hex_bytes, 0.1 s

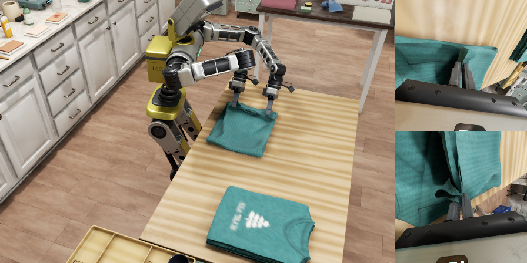R 171 1161 1581, -20 84 -51, -29 -55 -78, 7. L 330 1160 1517, -20 84 -50, -30 -54 -79, 6. Base. Camera 2048, -1 64 77, 100 1 0

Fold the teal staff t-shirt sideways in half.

7E57618207E07F6807F1D7EA76181F7DB8107ECF33800800800
